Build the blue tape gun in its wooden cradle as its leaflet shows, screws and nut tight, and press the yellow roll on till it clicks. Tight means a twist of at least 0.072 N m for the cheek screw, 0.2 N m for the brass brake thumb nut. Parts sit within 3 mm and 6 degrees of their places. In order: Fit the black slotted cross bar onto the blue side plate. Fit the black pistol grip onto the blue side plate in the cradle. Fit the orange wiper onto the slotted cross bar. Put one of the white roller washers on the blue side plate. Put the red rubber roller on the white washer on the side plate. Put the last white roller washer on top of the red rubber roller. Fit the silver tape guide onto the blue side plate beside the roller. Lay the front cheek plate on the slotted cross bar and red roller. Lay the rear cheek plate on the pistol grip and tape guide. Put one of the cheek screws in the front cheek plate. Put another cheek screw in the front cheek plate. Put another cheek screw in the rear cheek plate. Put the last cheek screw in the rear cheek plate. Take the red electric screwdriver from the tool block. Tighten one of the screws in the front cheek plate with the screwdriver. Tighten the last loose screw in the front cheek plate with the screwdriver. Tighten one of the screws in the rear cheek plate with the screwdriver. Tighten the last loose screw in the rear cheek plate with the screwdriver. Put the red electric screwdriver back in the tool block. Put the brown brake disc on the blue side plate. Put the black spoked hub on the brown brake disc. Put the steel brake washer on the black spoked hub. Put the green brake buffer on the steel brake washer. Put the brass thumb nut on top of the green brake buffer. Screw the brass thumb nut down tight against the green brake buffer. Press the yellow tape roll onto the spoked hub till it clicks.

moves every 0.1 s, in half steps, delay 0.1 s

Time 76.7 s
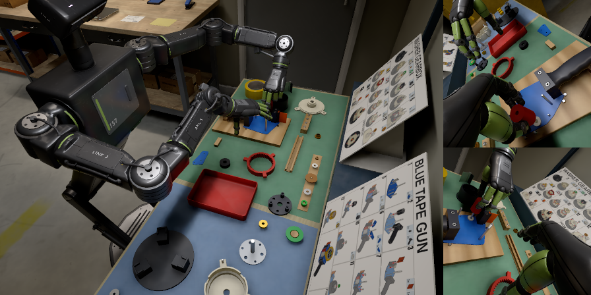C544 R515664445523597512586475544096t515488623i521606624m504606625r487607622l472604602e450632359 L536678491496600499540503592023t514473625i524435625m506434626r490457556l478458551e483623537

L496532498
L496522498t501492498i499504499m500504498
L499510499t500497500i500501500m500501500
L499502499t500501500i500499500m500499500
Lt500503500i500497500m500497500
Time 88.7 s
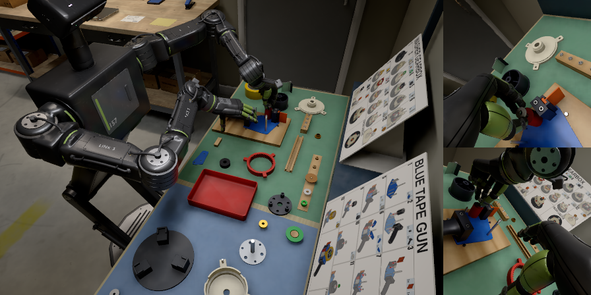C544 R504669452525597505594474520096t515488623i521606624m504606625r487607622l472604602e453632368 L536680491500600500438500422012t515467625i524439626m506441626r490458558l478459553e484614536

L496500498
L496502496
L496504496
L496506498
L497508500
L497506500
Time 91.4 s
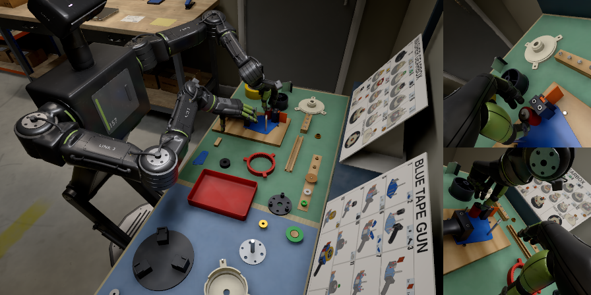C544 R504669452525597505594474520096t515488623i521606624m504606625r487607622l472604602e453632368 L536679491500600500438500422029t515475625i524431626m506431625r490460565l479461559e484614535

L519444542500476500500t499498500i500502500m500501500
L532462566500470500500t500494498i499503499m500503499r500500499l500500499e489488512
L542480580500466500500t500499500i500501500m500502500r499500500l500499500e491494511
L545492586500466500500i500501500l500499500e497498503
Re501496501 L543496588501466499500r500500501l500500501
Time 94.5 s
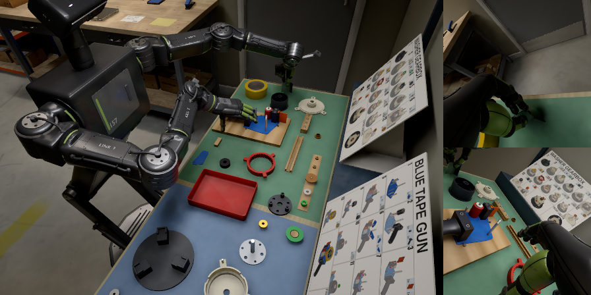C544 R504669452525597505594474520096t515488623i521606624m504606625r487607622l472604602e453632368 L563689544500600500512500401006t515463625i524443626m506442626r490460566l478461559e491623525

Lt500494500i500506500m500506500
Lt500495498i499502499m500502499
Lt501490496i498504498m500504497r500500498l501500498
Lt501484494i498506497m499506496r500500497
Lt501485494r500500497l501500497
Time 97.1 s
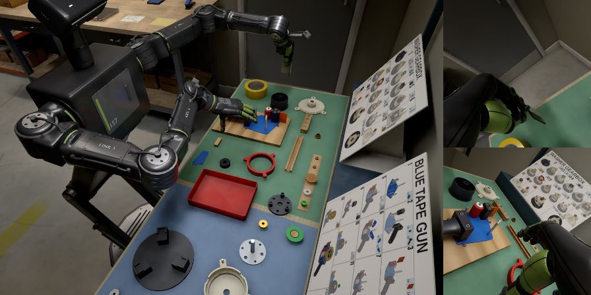C544 R504669452525597505594474520096t515488623i521606624m504606625r487607622l472604602e453632368 L559662539501600501454501411000t516459624i524447625m506446625r490458556l478458551e476611545

L474494467500552500500
L476494467499554499500
L476496467499554499500
L474496467500552500500
L474496467500552500500
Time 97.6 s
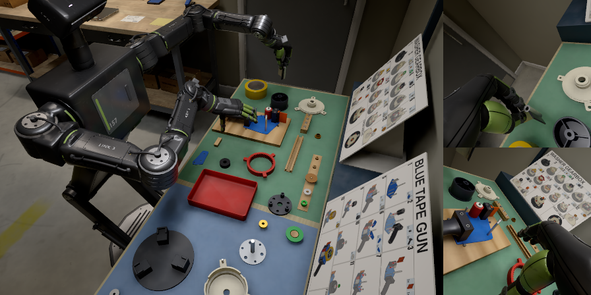C544 R504669452525597505594474520096t515488623i521606624m504606625r487607622l472604602e453632368 L553661530502600500417502444000t516459624i524447625m506446625r490458556l478458551e465615554

L474498467499552499500
L475498469499552499500
L475496469500552500500
L476496467500554500500
L475498466499554499500
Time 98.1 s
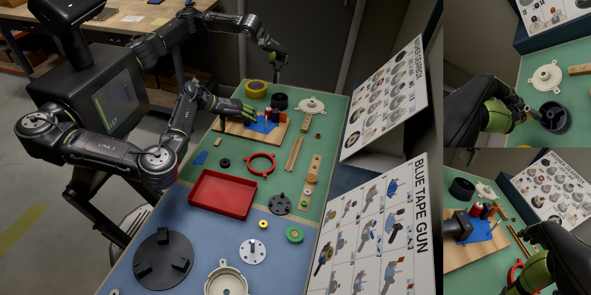C544 R504669452525597505594474520096t515488623i521606624m504606625r487607622l472604602e453632368 L547661522502600500400502490000t516459624i524447625m506446625r490458556l478458551e456618559

L474498467499552499500
L475498469500552500500
L475496469500554500500
L475496469499554501500
L475496469497552500500
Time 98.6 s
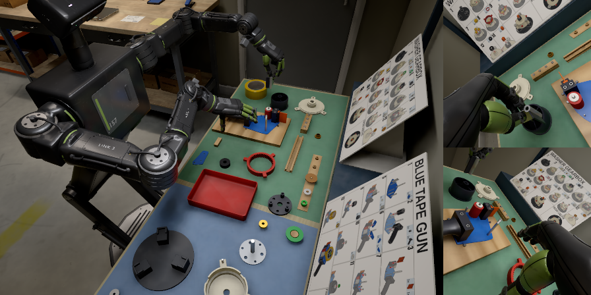C544 R504669452525597505594474520096t515488623i521606624m504606625r487607622l472604602e453632368 L541661513502600498408503540000t516459624i524447625m506446625r490458556l478458551e453619561

L476498467499552499500
L476498467500554500500
L474498467500554500500
L475496466500552500500
L475498469500552500500
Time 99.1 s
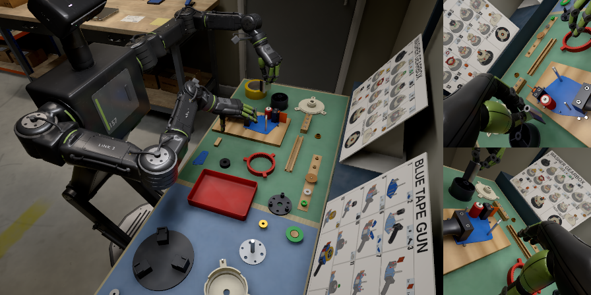C544 R504669452525597505594474520096t515488623i521606624m504606625r487607622l472604602e453632368 L535661504501600496439503579000t516459624i524447625m506446625r490458556l478458551e456618559

L475500469500554500500
L475502469500554500500
Re501502504 L476506467500554500500e534484478
L479514470499552501500
L484518476500548500500
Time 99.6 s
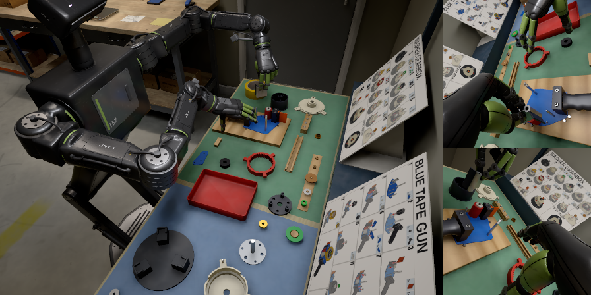C544 R504669452525597505594474520096t515488623i521606624m504606625r487607622l472604602e453632368 L529662496499600496485503599000t516459624i524447625m506446625r490458556l478458551e463616555

L488530487500534500500
L492532494500516500500
L494522500
hold
L499496499500500500500
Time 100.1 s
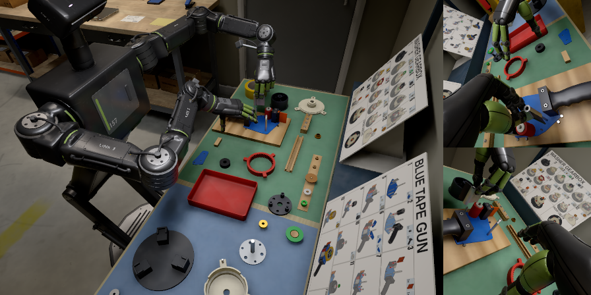C544 R504669452525597505594474520096t515488623i521606624m504606625r487607622l472604602e453632368 L527669492498600496511504599000t516459624i524447625m506446625r490458556l478458551e469615551

hold
hold
L494500500505500503500
L492502500511498506500
L492500500508498506500
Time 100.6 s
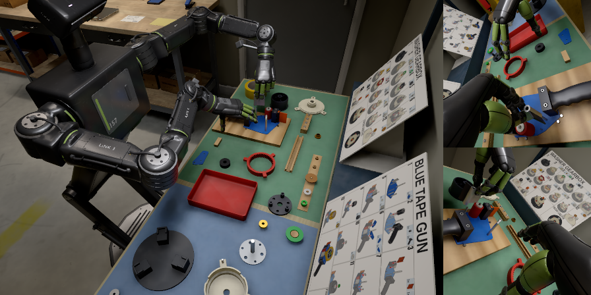C544 R504669452525597505594474520096t515488623i521606624m504606625r487607622l472604602e453632368 L527669492496600498511503599000t516459624i524447625m506446625r490458556l478458551e469615551

L494498500
hold
hold
hold
L499500499
L499502499
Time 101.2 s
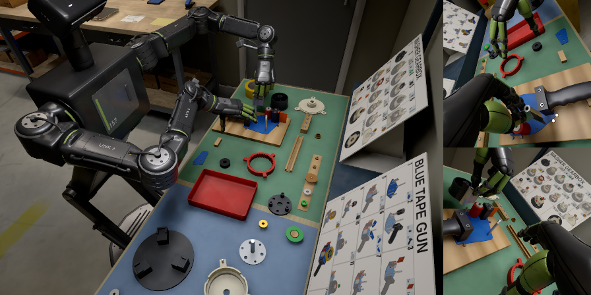C544 R504669452525597505594474520096t515488623i521606624m504606625r487607622l472604602e453632368 L526670493494600501510499600000t516459624i524447625m506446625r490458556l478458551e470614550

L497504497
L496506498
L497506500
L497506500
hold
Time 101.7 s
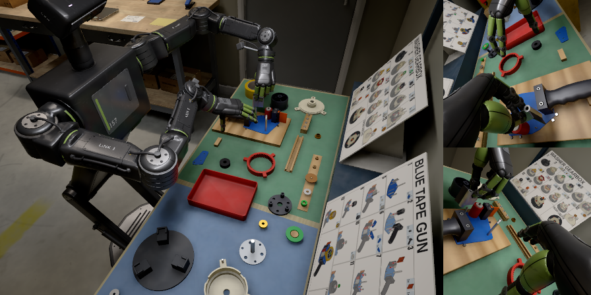C544 R504669452525597505594474520096t515488623i521606624m504606625r487607622l472604602e453632368 L526672493494600501510499600000t516459624i524447625m506446625r490458556l478458551e470615550

hold
hold
L497486500
L497480500
L496484498
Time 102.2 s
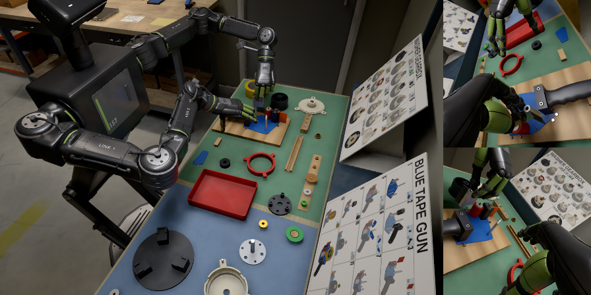C544 R504669452525597505594474520096t515488623i521606624m504606625r487607622l472604602e453632368 L526671493494600501510500600000t516459624i524447625m506446625r490458556l478458551e470615550

hold
hold
hold
L497500503492502497500
L494502505486504494500
L494504505490502495500
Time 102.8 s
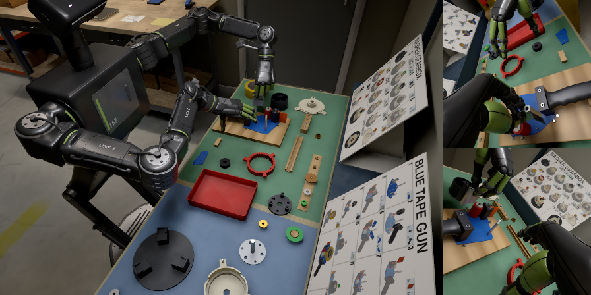C544 R504669452525597505594474520096t515488623i521606624m504606625r487607622l472604602e453632368 L526670493495600499511502599000t516459624i524447625m506446625r490458556l478458551e470615551

L496504501
L497506497
L497506497
hold
hold
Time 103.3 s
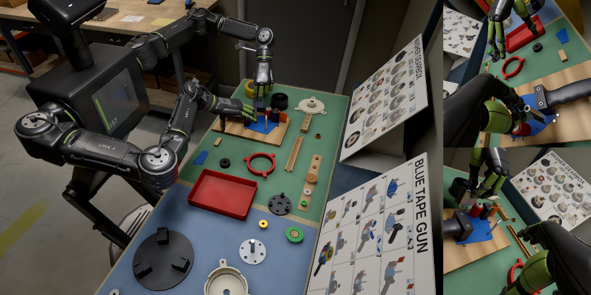C544 R504669452525597505594474520096t515488623i521606624m504606625r487607622l472604602e453632368 L526672493497600495512506599000t516459624i524447625m506446625r490458556l478458551e468616552

hold
hold
L497510500
L497524500
L496530498
L497532497
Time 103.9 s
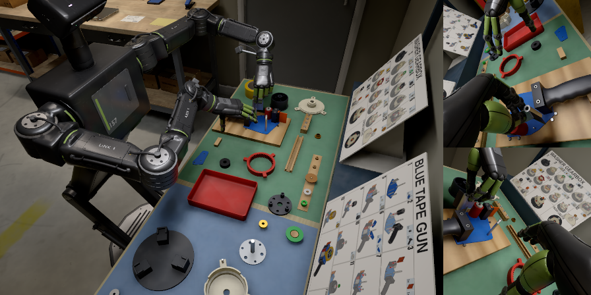C544 R504669452525597505594474520096t515488623i521606624m504606625r487607622l472604602e453632368 L526676493497600495512506599000t516459624i524447625m506446625r490458556l478458551e468617551

Re501500504 L499532499e507498493
L497528500
L499530501t500485494i499503498m499508496r500499500
L498536504t500488496i499502499m500506497
L501536507t501495499i500499501m500502499
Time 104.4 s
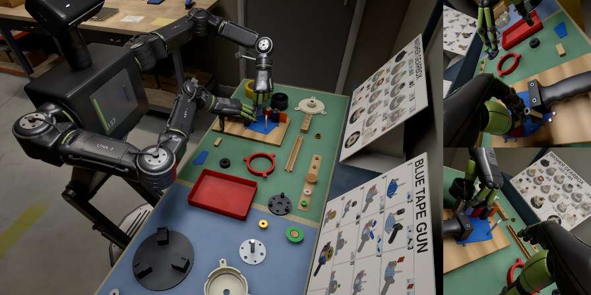C544 R503669452526597505594474520096t515488623i521606624m504606625r487607622l472604602e453632368 L525680492497600493512507599000t514460625i523451623m506446625r490457556l478458551e470617550

Lt501500500i501497502m500499500r500501500
Lt502502500i501494502m500496500
Lt502503499i501491502m500495500
Lt502504499i501487503m500494500r500502503l500502504
Lt501504499i502485504m500497500r500501506l500501503
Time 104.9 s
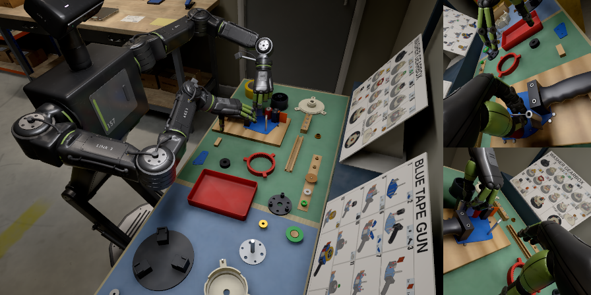C544 R503669452526597505594474520096t515488623i521606624m504606625r487607622l472604602e453632368 L525681492497600493512507599005t515465625i523450622m506441625r490459557l478459552e470617550

L502532509t500502500i501484505l501502505
Li501482505m500501500r500500503l501500503
Lt500499500i501481506r500500502l500500503
Li502481506r500500502l500500502
Li502480507r500500502
Li503478507r500500502l500500501
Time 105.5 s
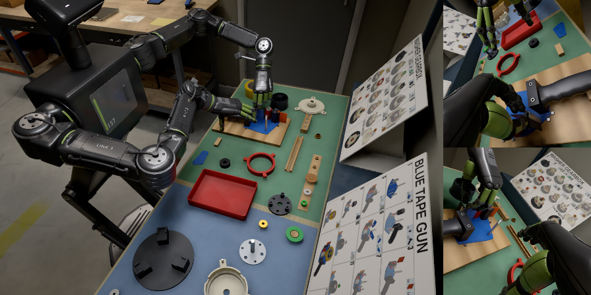C544 R503669452526597505594474521096t515488623i521606624m504606625r487607622l472604602e453632368 L525681493497600493512507599008t515467624i522447621m506440625r490460564l478460558e470617550

L503528503i503479506m500499500r500500502l501500501
L503520503i503477506
L501508501504502499500i504476506
L500500497504510499500i504476506l500501501
L499494493504522499500i502490502
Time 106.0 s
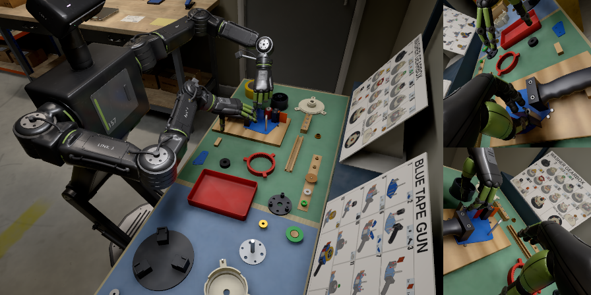C544 R504669452525597505594474520096t515488623i521606624m504606625r487607622l472604602e453632368 L526681494497600494513506599018t515467624i525428628m506439625r490460566l479460559e470617551

L499482493504528496500i499511498
R493496498500500500500 L499482493504532496500i498516497
L500488492503532497500i498512497
L503496489503532497500
L505500488502532496500
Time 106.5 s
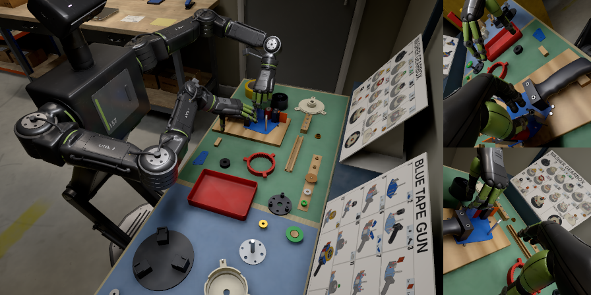C544 R503669452525597505595474520096t515488623i521606624m504606625r487607622l472604602e453632368 L527679492498600498540503592013t515466624i524438626m506439625r490460566l479461560e476616545

R499498499 L505500488502530496500i500501500e529494469
L502498493501518499500e518492478
L497496497501506499500
L496498501
hold
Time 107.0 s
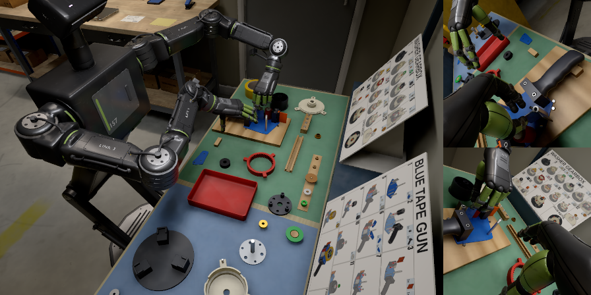C544 R504669452525597505595475520096t515488623i521606624m504606625r487607622l472604602e453632368 L528679490500600500555500583012t516466624i524440625m506439625r490460566l479461560e481614540

hold
hold
L497510500500496500500
L497522500500494500500
L496522501
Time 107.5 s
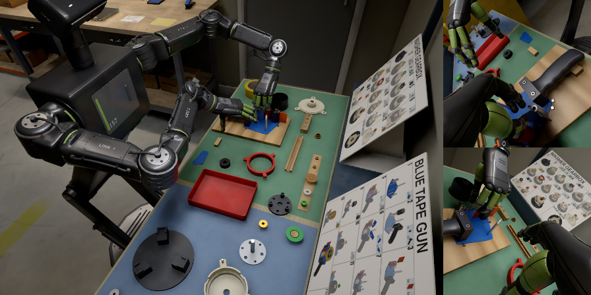C544 R504669452525597505595475520096t515488623i521606624m504606625r487607622l472604602e453632368 L528682490500600500553501585012t516466624i524440625m506439625r490460566l479461560e480615540

L497516500
L497508500
hold
hold
Lt499495500i500505500m500505500
hold
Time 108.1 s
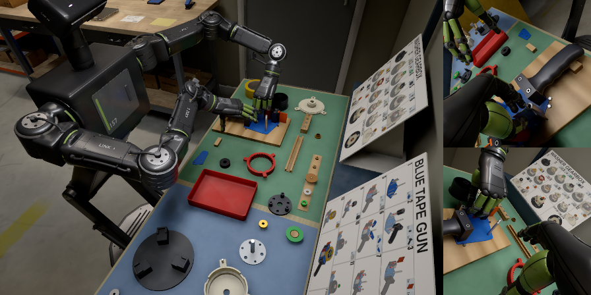C544 R504669452525597505595475520096t515488623i521606624m504606625r487607622l472604602e453632368 L528685491500600499553501585012t515466624i524440625m506439625r490460566l479461560e481616540

Lt500495500i500506500m500505500
Lt500495500i499500500m500505500
L497496500t500495500m500505500
L497486500t500497499i499504499m500501499
L496474498t501493497i500507499m499503498r500500498l500499498
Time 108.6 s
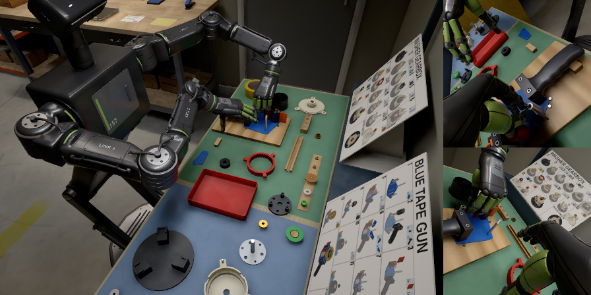C544 R504669452525597505595475520096t515488623i521606624m504606625r487607622l472604602e453632368 L528684491500600500553500585000t515460625i523444626m507446626r490460566l479461560e481616540

L496462498t501492496i500506498m499503497r500500497l501500497
L496456498t501491496m499505497r500500497l501499497
L497452497m500504498r500500497l501499497
L497452497r500500497
L497458500i499504499r500500497l500500498
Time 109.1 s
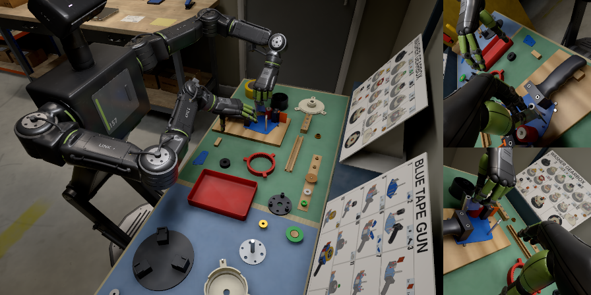C544 R504669452525597505595475521096t515488623i521606624m504606625r487607622l472604602e453632368 L528674490500600499553500585000t515459624i524446625m506447625r490460562l479460556e479614541

L497466500
L497478500r500499497l500500498
hold
Lr500499498l500499498
hold
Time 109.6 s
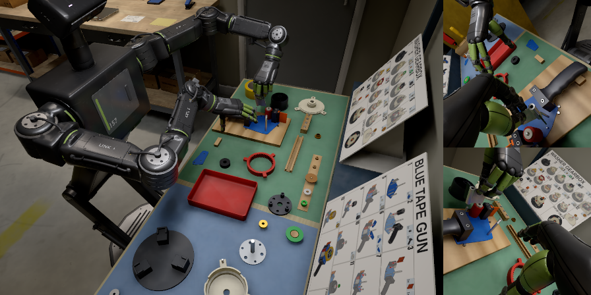C544 R504669452525597505595475520096t515488623i521606624m504606625r487607622l472604602e453632368 L528668491500600499553501585000t515459624i524446625m506446625r490459558l478459552e479613542

Lr500499498
hold
L496498498
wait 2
L499498501500488503500t501490497i499505498m500505498r499499500l500499499e499496501
L499498501501474507500t501488496i498506498
L500498503501468507500
L500498503501470507500m499506497
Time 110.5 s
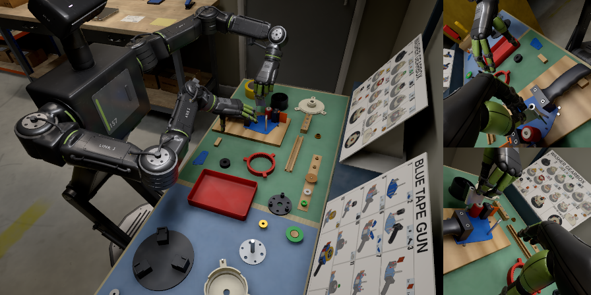C544 R504669452525597505595475520096t515488623i521606624m504606625r487607622l472604602e453632368 L528669491497600500545502589000t515459624i524447625m507447625r490457556l478458551e478612543

L500498503500470508500
L501498501498470507500
L501498501498470507500
L499496501498470507500
L498496504498470507500
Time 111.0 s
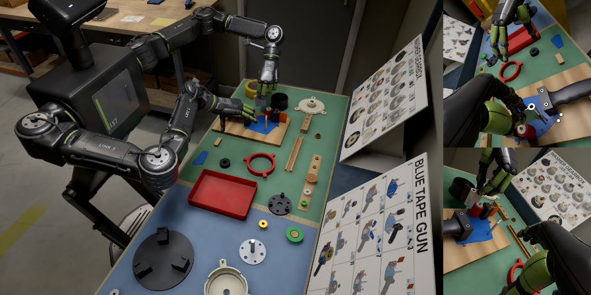C544 R504669452525597505595475521096t515488623i521606624m504606625r487607622l472604602e453632368 L529669492490599497518504598000t515459624i523447625m506447625r490457556l478458551e475614546

L500498503498470507500
L500498503497470508500
L500498503495470507500
L498498504495470507500
L498498504497472505500
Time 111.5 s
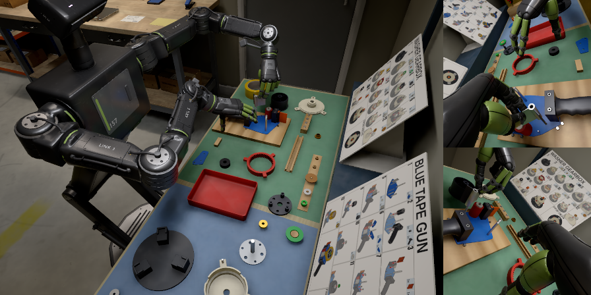C544 R504669452525597505595475521096t515488623i521606624m504606625r487607622l472604602e453632368 L529669493484598491488507599000t515459624i523447625m506447625r490457556l478458551e470615550

L499498501497482503500
hold
L497496497500500500500
hold
L497498500
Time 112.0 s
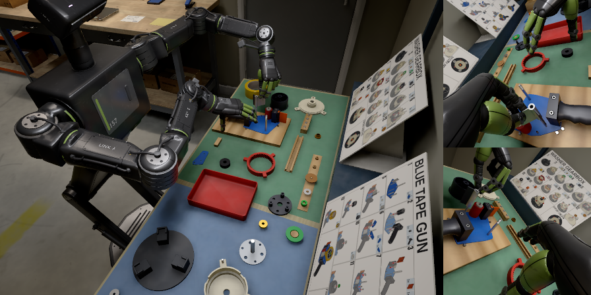C544 R504669452525597505595475520096t515488623i521606624m504606625r487607622l472604602e453632368 L530669493483598487475509596000t515459624i523447625m506447625r490457556l478458551e467616552

L497500500500504503500
L499502499498506504500
L499506499500504503500e513492488
L499510499
L497508500
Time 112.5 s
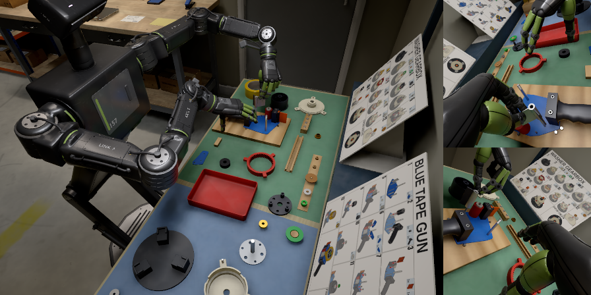C544 R504669452525597505595475520096t515488623i521606624m504606625r487607622l472604602e453632368 L530670493480597487477509597000t515459624i523447625m506447625r490457556l478458551e469615551

L496510501
hold
hold
L497496497i499507497m499505498
hold
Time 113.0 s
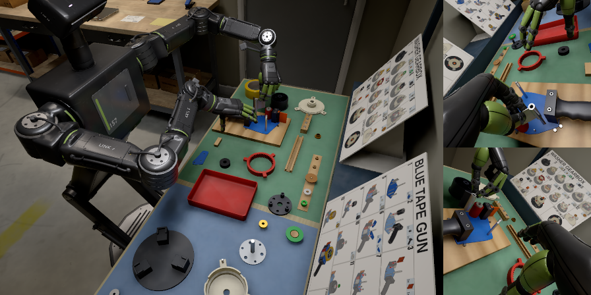C544 R504669452525597505595475520096t515488623i521606624m504606625r487607622l472604602e453632368 L530673493480597487477509597000t515459624i523447625m506447625r490457556l478458551e469615551

hold
hold
L497512500
L497528500
L496536498
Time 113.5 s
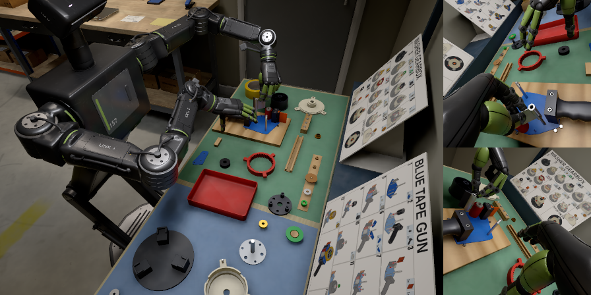C544 R504669452525597505595475520096t515488623i521606624m504606625r487607622l472604602e453632368 L530674493481597487478509597000t515459624i523447625m506447625r490457556l478458551e469615551

L496534498500498500500
L496528498
L497520500t501491497i499505498m500504498
L497510500t500497499i500502499m500501499
Lt500501500i500499500m500499500
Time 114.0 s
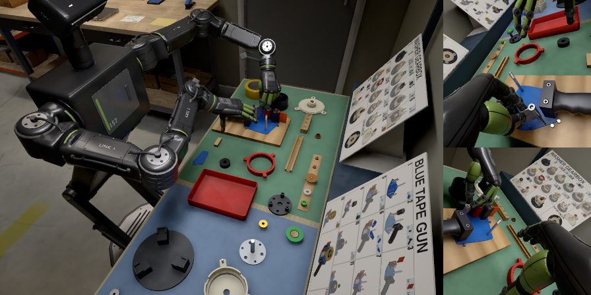C544 R504669452525597505595475520096t515488623i521606624m504606625r487607622l472604602e453632368 L530683493480597487477509597000t515459624i523447625m506447625r490457556l478458551e471617550

Lt500503500i500497500m500496501
hold
hold
Lm500497501
hold
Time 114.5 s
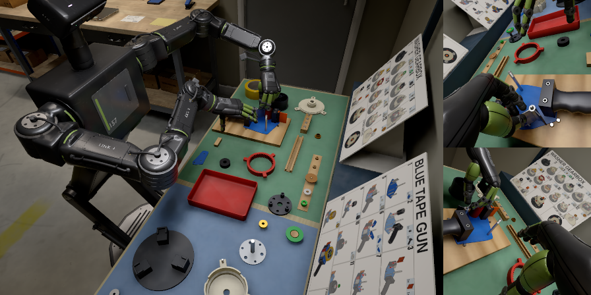C544 R504669452525597505595475521096t515488623i521606624m504606625r487607622l472604602e453632368 L530683493480597487477509597003t515462624i524444625m506446624r490457556l478458551e471617550

Lm500496501
hold
Lm500495502
hold
L496498498m499495502
L492498497
